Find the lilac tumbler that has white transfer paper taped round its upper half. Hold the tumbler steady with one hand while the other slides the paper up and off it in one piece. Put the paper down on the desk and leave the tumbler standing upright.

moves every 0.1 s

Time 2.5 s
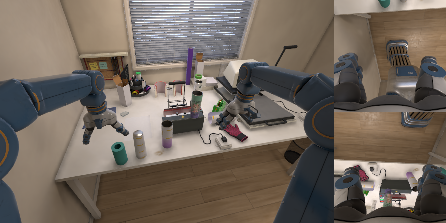C537 R572605371500600500402500479115t500428616i515570617m485570617e576543294 L441604351500600500598500521114t500572616i515429617m485429617e438536275

hold
R500501500 L500501500
R500505500e500505500 L500505500e500505500
R500510499e500511500 L500510499e500511500
R500514499e500516499 L500514499e500516499
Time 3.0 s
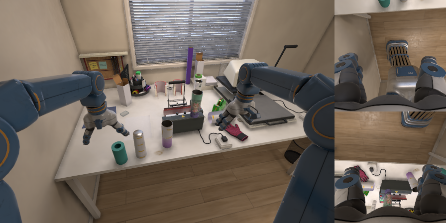C537 R572605371500600500402500479115t500428616i515570617m485570617e576543294 L441605351500600500598500521114t500572616i515429617m485429617e438536275

R500518500e500519500 L500518500e500519500
R500522500e500520500 L500522500e500520501
R500525500e500520500 L500525500e500520501
R500522500e500520500 L500522500e500520500
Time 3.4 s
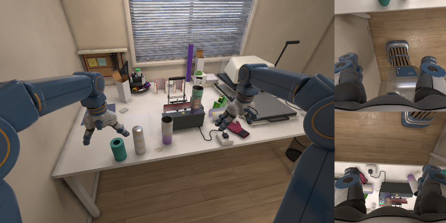C537 R572607371500600500402500479115t500428616i515570617m485570617e576543295 L441606351500600500598500521114t500572616i515429617m485429617e438536275

R500521499e500520500 L500520499e500520500
R500520499e501520500 L500520499e500520500
R500518499e500520500 L500519499e500520500
R501519500e500520500 L500519499e500520500
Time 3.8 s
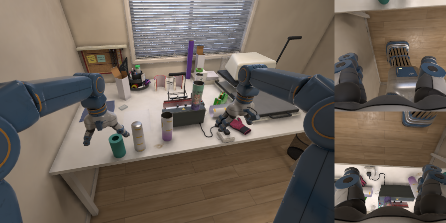C537 R572607371500600500402500479115t500428616i515570617m485570617e576543295 L441606351500600500598500521114t500572616i515429617m485429617e438536276

R500519500e500520500 L500518500e500520500
R500520499e500520500 L500519500e500520500
R500520499e500520500 L500521499e500520500
R500519500e500520500 L500520499e500520500
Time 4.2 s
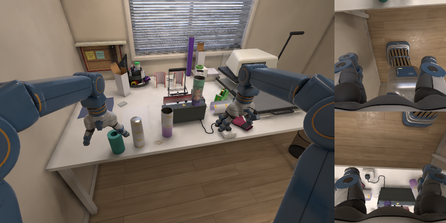C537 R572607371500600500402500479115t500428616i515570617m485570617e576543294 L441606351500600500598500521114t500572616i515429617m485429617e438536275

R500519500e500520500 L500519500e500520500
R500519499e500520500 L500518500e500520500
R500519499e500520500 L500519500e500520500
R500519500e500520500 L500519499e500520500
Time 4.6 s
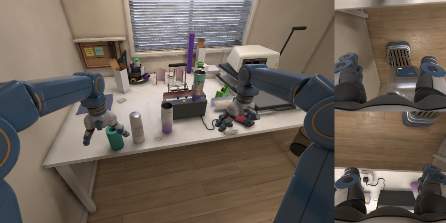C537 R572607371500600500402500479115t500428616i515570617m485570617e576543294 L441606351500600500598500521114t500572616i515429617m485429617e438536276

R500520500e500520500 L500520499e500520500
R500521500e500520500 L500521500e500520500
R500520499e500520500 L500520500e500520500
R500519499e500520500 L500519500e500520500
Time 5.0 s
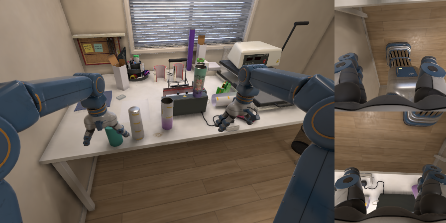C537 R572607371500600500402500479115t500428616i515570617m485570617e576543294 L441606351500600500598500521114t500572616i515429617m485429617e438536276

R500518500e500520500 L500518499e500520500
R500517500e500520500 L500517499e500520499
R500514500e499519499 L500514500e500520499
R501510500e499514499 L501510500e500515499
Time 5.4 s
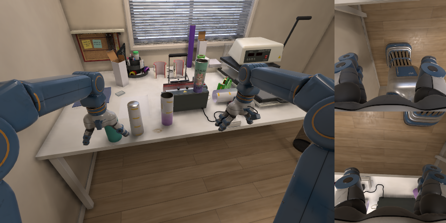C537 R572605371500600500402500479115t500428616i515570617m485570617e576543294 L441605351500600500598500521114t500572616i515429617m485429617e438536275

Re500507500 L500505500e500507500
R500501499
hold
hold
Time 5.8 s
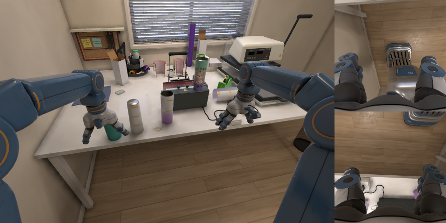C537 R572605371500600500402500479115t500428616i515570617m485570617e576543294 L441604351500600500598500521114t500572616i515429617m485429617e438536275

hold
R499500500 L501500500i500501500m500501500
R494499503502500501500t500504500i500495500m500495500 L506502503503501500500t500495500i500505500m500505500
R488499507504500501500t500506503i500495502m500495502 L512505508507502500500i500505500m500505500
R481498512507499501500t500501500i500499500m500499500 L519509514512503499500t500495500i500504500m500504500
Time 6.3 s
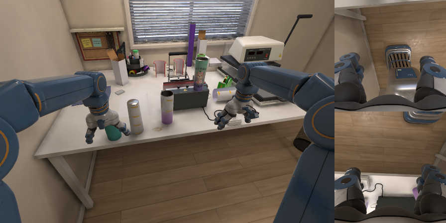C537 R570605373499600503402500479113t500431617i515567618m485567618e575543294 L444605353500600505598499519112t500568616i515434618m485434618e438535275

R474497517510499502500t500503500i500499500m500499500 L526512519516504499500i500501500m500501500
R470496518511499503500t500511503i500491502m500491502 L529513521517505499500t500494502i500505501m500505501
R470496518511499503500t500499499i500500499m500500499 L529513521518505500500t500499500i500501500m500501500
R470497519511499503500t500502501i500498501m500498501 L529513522518504500500t500496501i500503501m500503501
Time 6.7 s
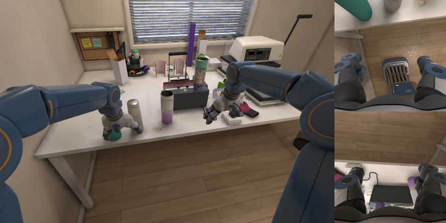C537 R557603381495598518403500477103t500437618i515563619m485563619e573542295 L456611362502596530599495511104t500564617i515437618m485437618e441534274

R470497519511499503500t500510502i500492502m500492502 L530513522518504499500t500490502i500507502m500507502
R470497519511499503500t500498499i500501499m500501499 L529514522518505499500t500499500i500501500m500501500
R470497518511499503500t500503500i500497500m500497500 L529514522519505499500t500496500i500504500m500504500
R470497518511499503500t500508501i500493501m500493501 L528515523518505499500t500506498i500496498m500496498
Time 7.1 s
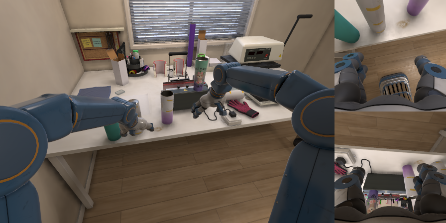C537 R544602389491594534403499476100t500438619i515561619m485561619e570542297 L469617372506584554600492502096t500560618i515440619m485440619e449535277

R470497519511499503500t500495497i500505498m500505498 L527515524518505499500
R470497519511499503500t500492497 L525516525518505499500i500496499m500496499
R471497518511499502500 L524517525518505499500
R471498518511499502500 L522517527519504500500
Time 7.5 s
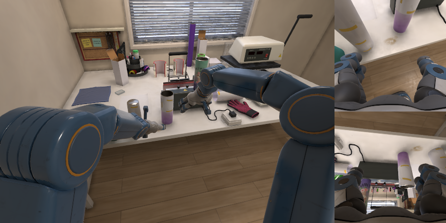C537 R530601397486586549403499474107t500435617i515564618m485564618e566542300 L480625383512567573599491492105t500564616i515437618m485437618e466540283

R470498519511499503500 L520517529519504500500
R471498520511499503500 L518517530519505500500e550540519
R471499520511498503500 L516518530519505499500e541546520
R471500521511498503500 L514520531519504499500e530551522
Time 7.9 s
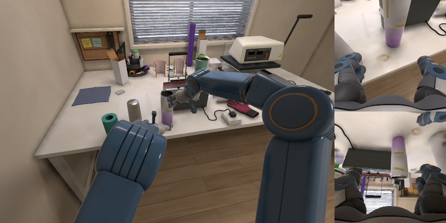C537 R517600406481576562404499472110t500433616i515566617m485566617e560544304 L488633396519544588598493483105t500565616i515437618m485437618e488557292

R472501521511499503500 L510521532518504500500e520554524
R474503521511500502500 L506520531518504500500e511553523
R478505520510499502500 L504519528516504499500e503551521
R486505515507499502500 L502515521512503499500
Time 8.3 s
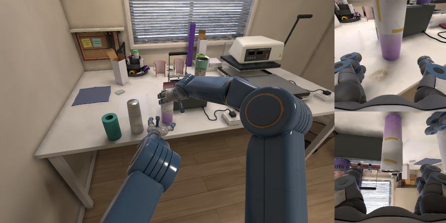C537 R506602415478565573404500471110t500433616i515566617m485566617e552547309 L492642410525521595597498475105t500565616i515437618m485437618e493579302

R494504510504500501500 L501510513508502500500
R497501504503500501500
L499501501
R501499499500500500500 L500500500501500500500
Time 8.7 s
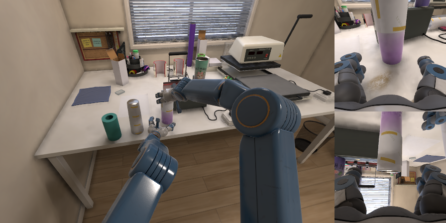C537 R503603418477561575404500470110t500433616i515566617m485566617e550548311 L492644413526514595596500473105t500565616i515437618m485437618e492586304

hold
R500500500
hold
hold
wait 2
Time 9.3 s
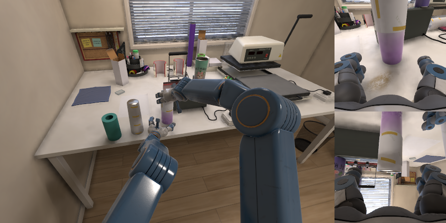C537 R504603418477562575404500471110t500433616i515566617m485566617e550549311 L492645413526514595596500473105t500565616i515437618m485437618e492586304

R499503504t500505500i500495500m500495500 L503499506t500495500i500504500m500504500
R498507510 L506498513
R497513517i500495500m500495500 L509499520i500504500m500504500
R496515520t500504500i500496500m500496500 L510499525t500496500i500504500m500504500
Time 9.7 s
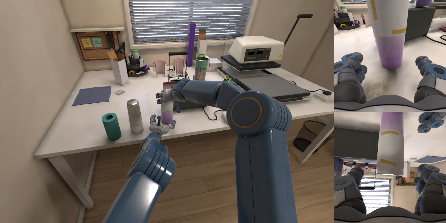C537 R503606423477562575404500471101t500437616i515561618m485561618e549553315 L494644419526513596596500473097t500560616i515440618m485440618e490590306

R495515520t500504500i500495500m500495500 L510500526499500500500t500496500i500504500m500504500
R495514518t500504500i500495500m500495500 L508501525t500496500i500504500m500504500
R496512514t500504500i500495500m500495500 L506502520t500496500i500505500m500505500
R497509511t500504500i500495500m500495500 L504502514t500496500i500505500m500505500
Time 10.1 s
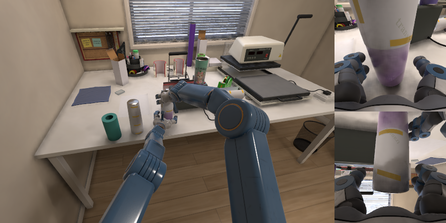C537 R501613430477562575404500471091t500442616i515556617m485556617e546562321 L498645429526514595596500473089t500556616i515445618m485445618e484600310

R498505507t500504500i500495500m500495500 L503500509t500496500i500505500m500505500
R499503504t500504500i500495500m500495500 L502500506t500496500i500505500m500505500
Rt500504500i500495500m500495500 Lt500496500i500505500m500505500
Rt500504500i500495500m500495500 Lt500496500i500505500m500505500
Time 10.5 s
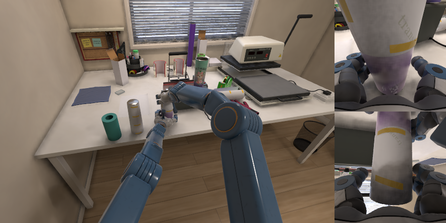C537 R500615433477562575404500471082t500446616i515550617m485550617e544565323 L499645432526514595596500473079t500552616i515450617m485450617e481604311

Rt500504500i500495500m500495500 Lt500496500i500505500m500505500
Rt500504500i500495500m500495500 Lt500496500i500505500m500505500
Rt500504500i500495500m500495500 Lt500495500i500505500m500505500
Rt500504500i500499500m500495500 Lt500495500i500505500m500505500
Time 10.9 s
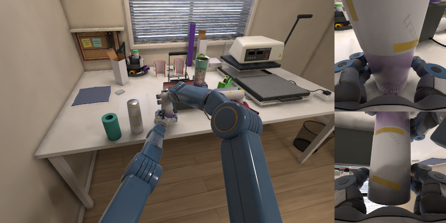C537 R500615433477562575404500471073t500450616i515546617m485545617e544565323 L499645432526514595596500473069t500547616i515455617m485455618e481604311

Rt500501500i500499500m500499500 Lt500500499i500502500m500500499
Rt500503500i500497500m500498500 Lt500491499i500507499m500507499
Rt500506500i500495500m500496500 Lt500482496i500514497m500514497
Ri500494500m500495500 Lt500474493i500520495m500520496
Rt500507499m500494499 L500499500t500476493
Ri500494499 Lt500475492i500521495m500522495
R500499500 Lt500475493
Rt500506500
R500498499
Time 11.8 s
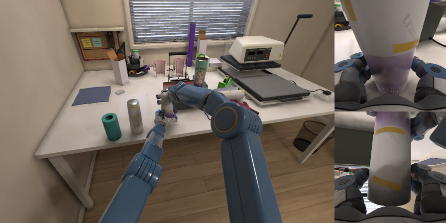C537 R500615433477562575404500471071t500451616i515546617m485545617e544565323 L499645432526514595596500473065t500544615i515457617m485457617e481604311

hold
hold
R500496499
R500492499
R500485499
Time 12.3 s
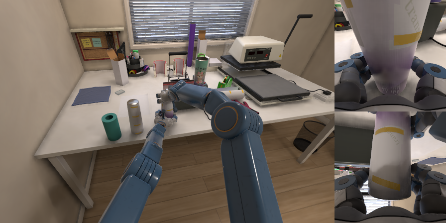C537 R500613433477562575404500471071t500451616i516545617m485544617e544565323 L499645432526514595596500474065t500544615i515457617m485457617e481604311

R500480499
R500474500
R500469500
R500467499
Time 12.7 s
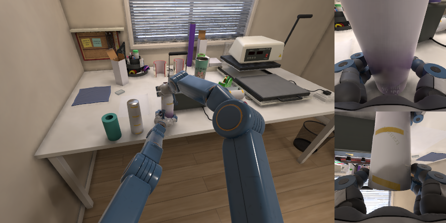C537 R500601433477562575404500471071t500451616i516545617m485544617e545563322 L499645432526514595596500473065t500544615i515457617m485457617e481604311

R500466499
R500465499
R500467499
R500474500
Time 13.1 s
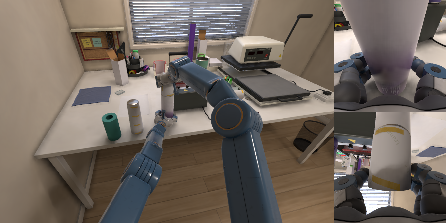C537 R500586433477562575404500471071t500451616i516545617m485544617e543561321 L499645433526514595596500473065t500544615i515457617m484457617e481604311

R500483500
R500492500
hold
hold
hold
